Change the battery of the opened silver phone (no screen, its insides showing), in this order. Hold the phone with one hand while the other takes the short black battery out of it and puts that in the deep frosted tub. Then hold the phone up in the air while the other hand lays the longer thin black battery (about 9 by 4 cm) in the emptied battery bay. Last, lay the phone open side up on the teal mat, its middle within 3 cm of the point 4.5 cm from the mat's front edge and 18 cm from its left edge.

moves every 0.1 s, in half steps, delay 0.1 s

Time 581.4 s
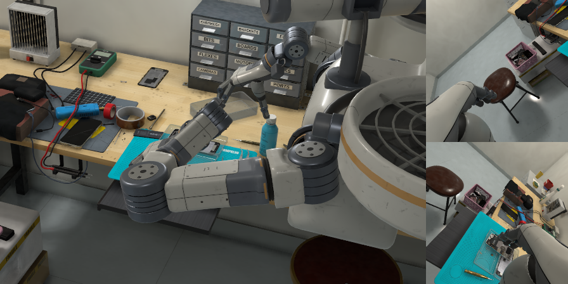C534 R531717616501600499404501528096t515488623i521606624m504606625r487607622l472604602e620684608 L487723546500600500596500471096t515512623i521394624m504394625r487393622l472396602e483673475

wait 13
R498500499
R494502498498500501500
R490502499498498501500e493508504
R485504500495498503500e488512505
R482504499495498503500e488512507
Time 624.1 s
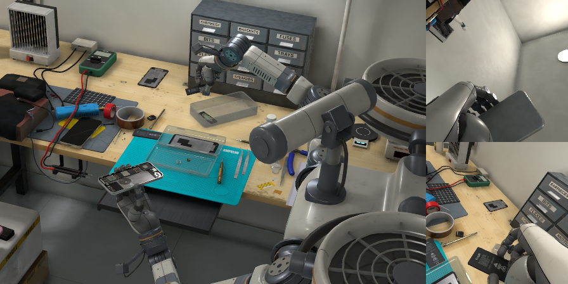C534 R507745688478597499479496598018t517524607i517568609m506545563r490543556l478542551e579720631 L466742572493400498561498420065t516493624i521413625m504413625r488413621l473417609e501765496

R539522564504536498500
R537522563504536498500
R537526563504536498500t499506497
R537532563504536498500t499507497i501490496
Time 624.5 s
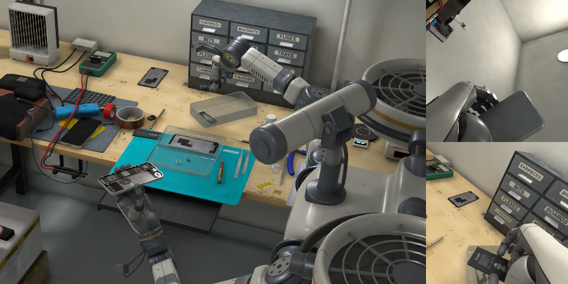C534 R515750702479598508506493600018t518523607i518567609m506545563r490543556l478542551e575720631 L466741572493400498561498420065t516493624i521413625m504413625r488413621l473417609e501765495

R536540561503536500500t500508496i501489495
R528556552503534500500t500510496i501488494
R521568539503528497500t500511495i502487493
R515566525503520497500
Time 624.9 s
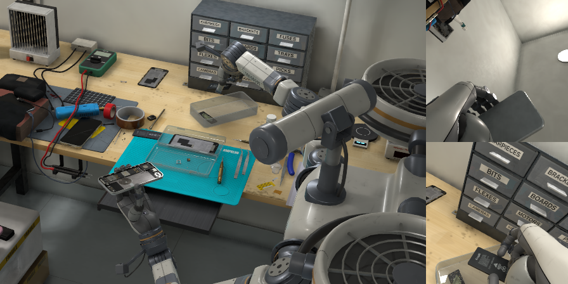C534 R523760715483597515531491595018t517524607i517568609m506545563r490543556l478542551e565722630 L466741572493400498561498420065t516493624i521413625m504413625r488413621l473417609e501765495

R509554514501514499500
R504530507
Rt500508496i502490495
Rt499504498i501493497
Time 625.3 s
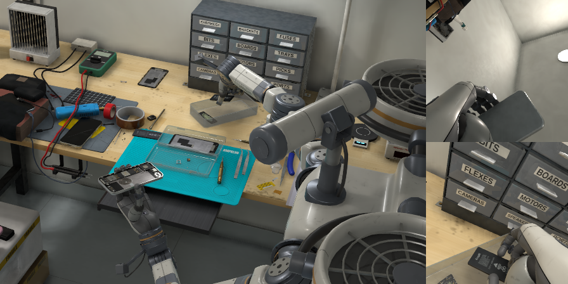C534 R525770718485598517539490592018t517524607i517568609m506545563r490543556l478542551e560725629 L465741572493400498561498420065t516493624i521413625m504413625r488413621l473417609e501765495

hold
R501500499
R503508497501504499500
R504518496501510496500
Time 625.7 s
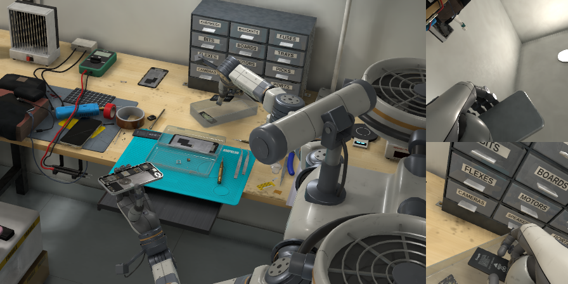C534 R525770717485597517539490591018t517524607i517568609m506545563r490543556l478542551e561725630 L466741572493400498561498420065t516493624i521413625m504413625r488413621l473417609e501765495

R504524496501512496500
R504528496501510496500
R504528498501506496500
R500526500
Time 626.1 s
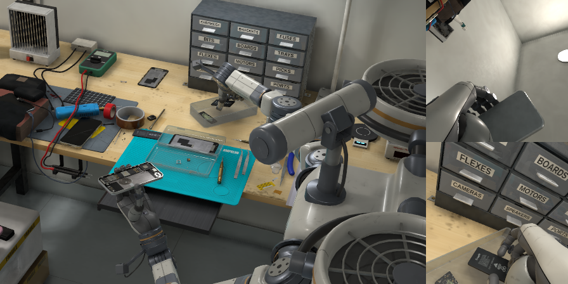C534 R526775717490598519546488588018t517524607i517568609m506545563r490543556l478542551e558727629 L466741572493400498561498420065t516493624i521413625m504413625r488413621l473417609e501765495

R500520500 Lt500463493r500506500
R501516499t500503498i501494497
R500508500t500501499i500498499
Rt500499500i500501500
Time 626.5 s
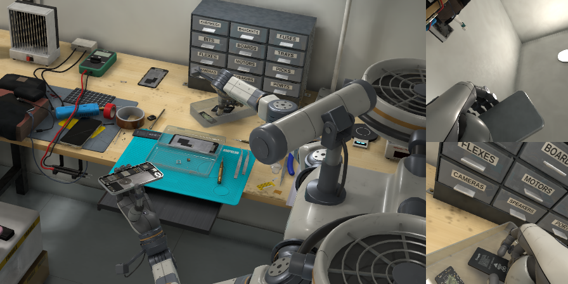C534 R526780717491598519546487588018t517524607i517568609m506545563r490543556l478542551e557729628 L466741572493400498561498420065t515493624i521413625m504413625r488413621l473417609e501765495

Rt499496500i499503500
Ri499504500
Rt500499500i500504500m500499504r500499502l500499501
Ri500502499m500499506r500498506l501497503
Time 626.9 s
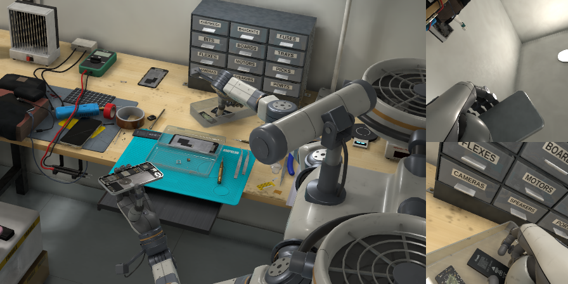C534 R526780717491598519546487588023t517520607i517571609m506545563r490543556l478542551e557729628 L466741572493400498561498420065t515493624i521413625m504413625r488413621l473417609e501765495

Rt500502499i500500499m500500506r500499504l500498503
Rm500500506r500497504l501499506
Rm500499505r500498504
Rm500499504
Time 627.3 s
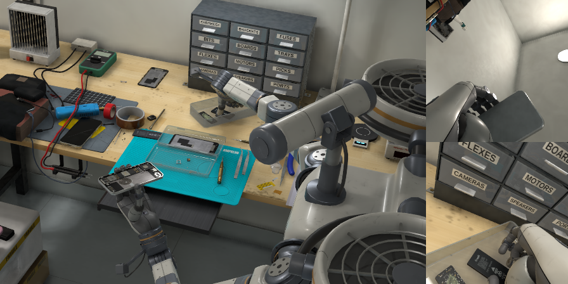C534 R526779717491598519546487588021t517522606i517572608m506544571r490540561l478540556e557729628 L466741572493400498561498420065t515493624i521413625m504413625r488413621l473417609e501765495

R500498500l500500502
R500478500m500500501r500500502
R499456499m500500501
R490436490499498501500l501500501
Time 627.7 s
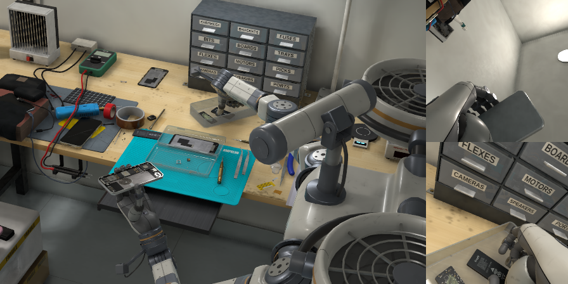C534 R526776717491598519546487588020t517522606i517572608m506544574r490540565l478540559e558727629 L466741572493400498561498420065t515493624i521413625m504413625r488413621l473417609e501765495

R475430479499494501500r500501501
R452452460497490500500
R431480445494486500500t500496500i500505500e503488500
R420498439493482502500t499495501e493492499
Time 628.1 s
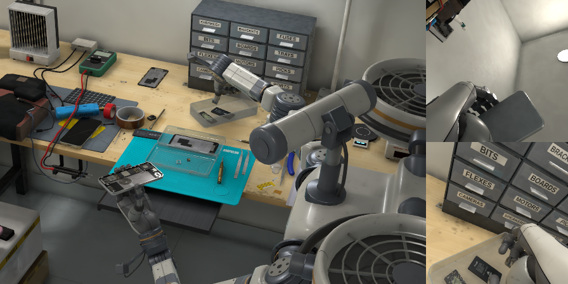C534 R518765710489598517541489591021t517522606i517572608m506544574r490540566l479540560e560723630 L466741572493400497561498420065t515493624i521413625m504413625r488413621l473417609e501765496

R419504434494482503500
R417506433494482503500t500498500
R419506437493482502500
R419504437493482502500
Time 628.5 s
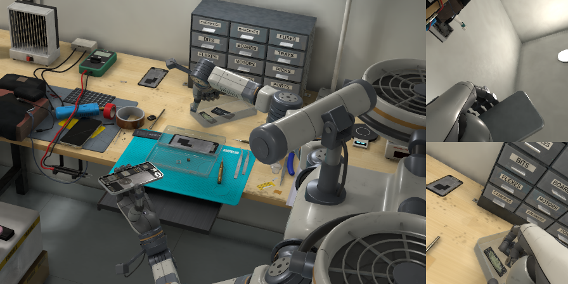C534 R500766696486598511529494596028t516517607i517577608m506544574r490540566l479540560e556723628 L466741572493400497561498420065t515493624i521413625m504413625r488413621l473417609e501765496

R418506436493482502500
R425514440493484502500
R433522448494486503500
R454536465497490503500
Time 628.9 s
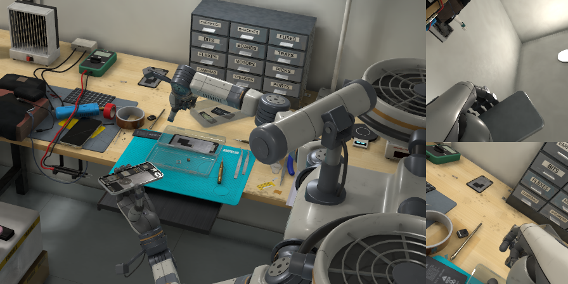C534 R483768682484599504516499599028t516517607i517577608m506544574r490540566l479540560e548725625 L466741572493400497561498420065t515493624i521413625m504413625r488413621l473417609e501765496

R480544484
R494530495
R499510499
hold
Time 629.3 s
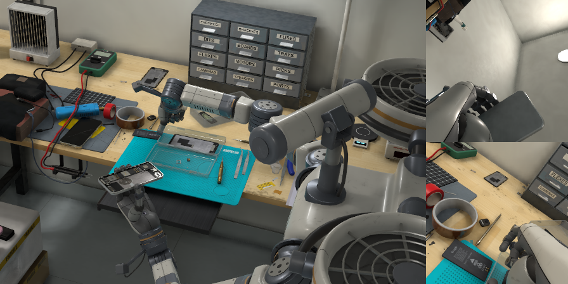C534 R478775679483598503513499599028t516517607i517577608m506544574r490540566l479540560e546727624 L466741572493400498561498420065t515493624i521413625m504413625r488413621l473417609e501765495

hold
R492506503499502499500
R482514505499504499500
R477522503500506500500
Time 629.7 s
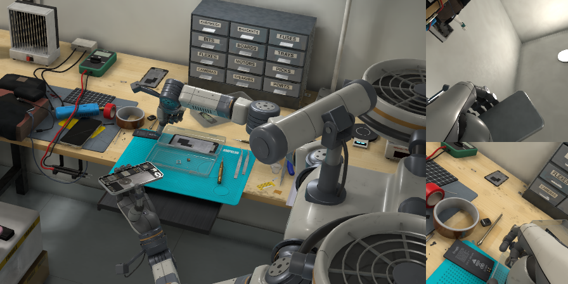C534 R476777679483599502515500599028t516517607i517577608m506544574r490540566l479540560e542728622 L466741572493400498561498420065t515493624i521413625m504413625r488413621l473417609e501765495

R480526503501506501500
R487524502500504500500
R494520500500502500500
R500512500
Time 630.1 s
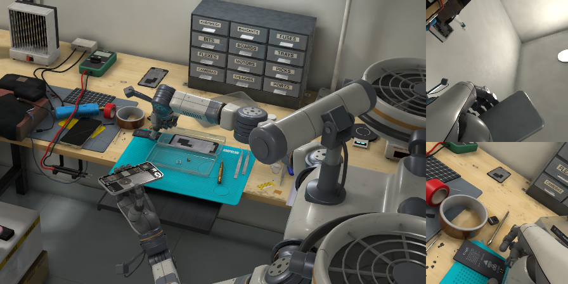C534 R473782679483599503518500598028t516517607i517577608m506544574r490540566l479540560e536729618 L466741572493400497561498420065t515493624i521413625m504413625r488413621l473417609e501765496

hold
hold
R500500500
R500504500
R500508500
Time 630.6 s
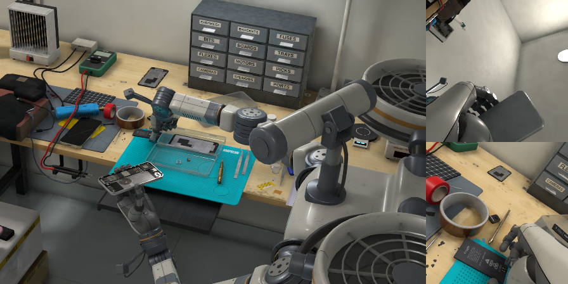C534 R473782680483598503518500598028t516517607i517577608m506544574r490540566l479540560e537730618 L466741572493400498561498420065t515493624i521413625m504413625r488413621l473417609e501765495

R500510500
R500510500
R499510499
R500500500
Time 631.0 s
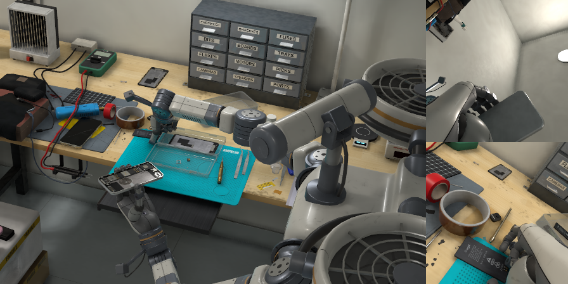C534 R473784680483598503518500598028t516518606i517577608m506544574r490540566l479540560e536731618 L466741572493400497561498420065t515493624i521413625m504413625r488413621l473417609e501765496

Ri499500500
hold
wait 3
Rt501505500i501494500
Rt501512500i501488500
